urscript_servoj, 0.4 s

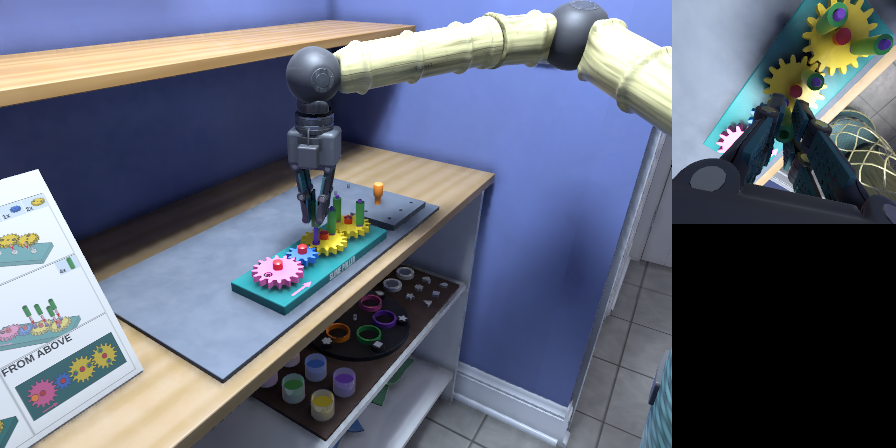R joints 110 38 74 102 104 84 -56, 745 -112 120, 0 0 -100, -89 -45 0, 11. Torso joints 564. Base. Camera 215 474 491, 57 -69 -45, -77 -64 0
servoj([1.9114, 0.6585, 1.2936, 1.7749, 1.8172, 1.4575, -0.9688])
rq_move(231)
set_torso([0.564])
set_base([0.000, 0.000, 0.0000])

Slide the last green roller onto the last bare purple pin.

servoj([1.9022, 0.6585, 1.2865, 1.7779, 1.8072, 1.4445, -0.9664])
rq_move(255)
set_base([0.000, 0.000, 0.0003])
